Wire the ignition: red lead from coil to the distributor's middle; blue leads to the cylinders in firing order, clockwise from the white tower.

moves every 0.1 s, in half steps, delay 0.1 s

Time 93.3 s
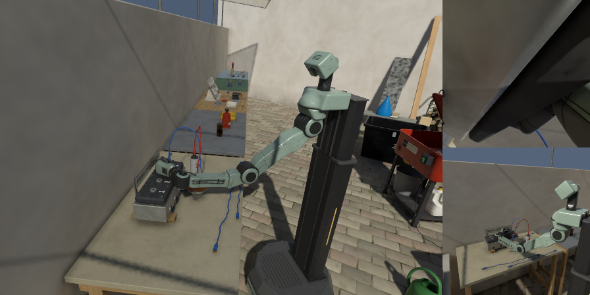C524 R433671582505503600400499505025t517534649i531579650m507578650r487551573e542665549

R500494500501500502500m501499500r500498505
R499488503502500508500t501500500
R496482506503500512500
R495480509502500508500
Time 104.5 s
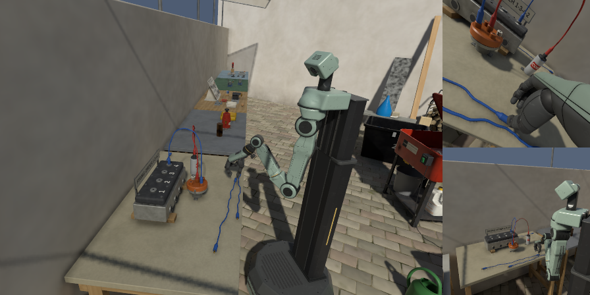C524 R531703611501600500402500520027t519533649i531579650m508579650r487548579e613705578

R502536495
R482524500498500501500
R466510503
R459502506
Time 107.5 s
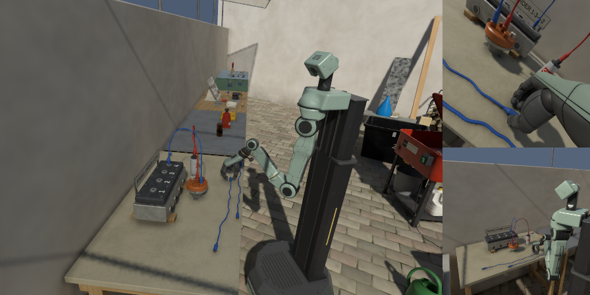C524 R525710611500600501400500502026t519534649i531579650m508579650r487548579e612705579

R500508500
hold
Rt500501500i500498500m500499500
Rt500504500i500495500m500495500
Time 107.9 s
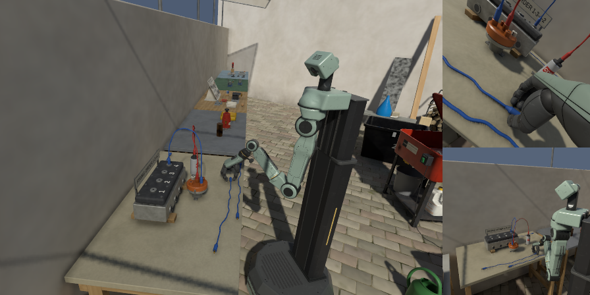C524 R525711610500600501400500502026t519534649i531579650m508579650r487548579e613705578

Ri500495500
Rt500505500i500495500m500495500
Rt500506500i500495500m500495500
Ri500495500m500495500
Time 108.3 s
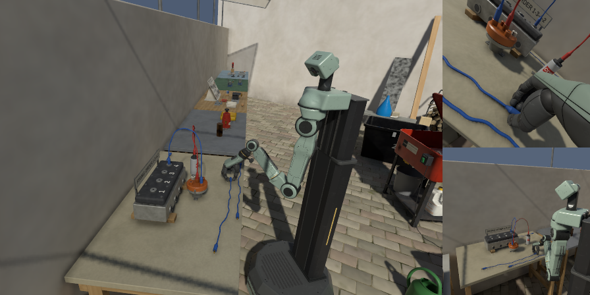C524 R525711610500600501400500502019t519536649i531573650m508573650r487548579e613705578

Rt500507499i500494500m500495500
Rt500509499i500494500m500495500
Rt500504499i500499500m500499500
Rt501509498i499497499m500498499r500500499
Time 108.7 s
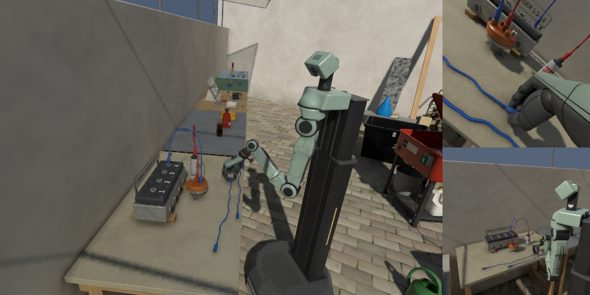C524 R525710610500600501400500502012t519537650i531568651m508568650r487548579e613705578

Rt501514496i499495498m499496498r500500497
Rt501517495i499494497m499495497r500500496
hold
Rt502517495i498492497m500494497r500500497
Rr500500497
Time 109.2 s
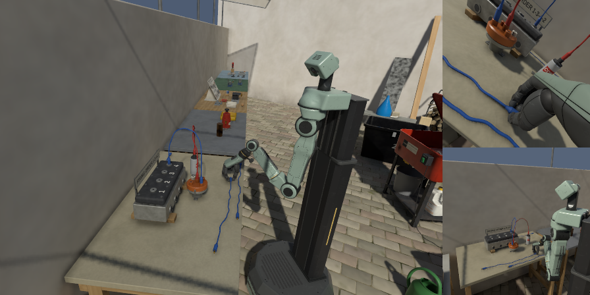C524 R525711610500600501400500502011t519539649i531568650m508568650r487548576e613705578

Rr500500497
Rr500501497
R498502501498500501500t502518495i499491497m499492497r500501497
R498478501496500502500t502521493i498489496m499491496r500501497
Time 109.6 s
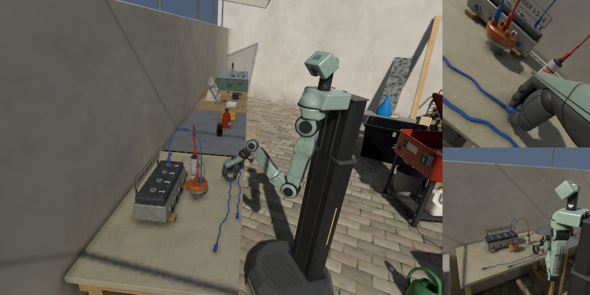C524 R525711610500600501400500502011t519539649i530568650m508569650r487549572e613705578

R497450499495502503500t502522493m499490496r500501497
R497430495482504504500
R496426491469504506500r500502498
R491432486464506508500
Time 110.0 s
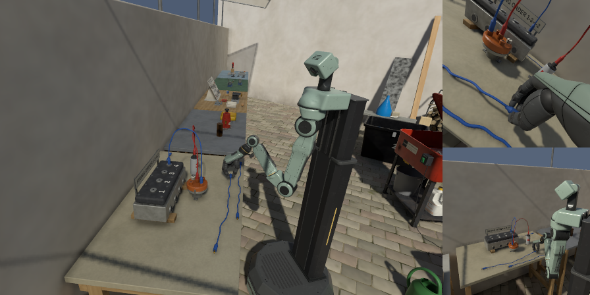C524 R525702609498600494400498503010t519539649i531568650m508568650r487550568e607704582

R489440481462508509500
R483450477461508507500
R478458477461506507500
R474464477462506509500
